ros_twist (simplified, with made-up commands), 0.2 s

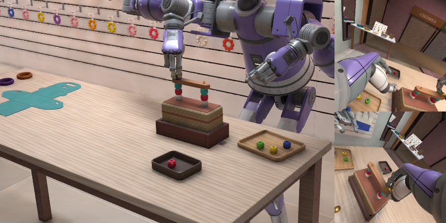R 540 6 202, -1 0 -100, 87 50 -1, 14, tips 15 33 124, 24 61 125, 6 62 125, -10 41 60. L 512 260 226, 30 -76 -57, -93 -37 0, 22, tips 15 -21 124, 15 -73 125, 6 -43 74, -10 -40 66. Base. Camera 1855 1078 736, -71 -61 -36, -63 77 -5

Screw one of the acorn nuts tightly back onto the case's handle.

right_twist: {linear: {x: -0.001, y: 0.003, z: 0.004}, angular: {x: 0.00, y: 0.01, z: -2.05}}
right_gripper: {position: 0.000}
right_thumb: {thumb_x: 0.000, thumb_y: 0.000, thumb_z: 0.000}
right_index: {index_x: 0.000, index_y: 0.000, index_z: 0.000}
right_middle: {middle_x: 0.001, middle_y: -0.005, middle_z: 0.000}
right_ring: {ring_x: 0.000, ring_y: 0.003, ring_z: -0.008}
left_twist: {linear: {x: 0.000, y: 0.000, z: 0.000}, angular: {x: 0.00, y: 0.00, z: 0.00}}
left_gripper: {position: 0.022}
left_thumb: {thumb_x: 0.000, thumb_y: 0.000, thumb_z: 0.000}
left_index: {index_x: 0.000, index_y: 0.000, index_z: 0.000}
left_middle: {middle_x: 0.000, middle_y: 0.000, middle_z: 0.000}
left_ring: {ring_x: 0.000, ring_y: 0.000, ring_z: 0.000}
cmd_vel: {linear: {x: 0.000, y: 0.000}, angular: {z: 0.00}}
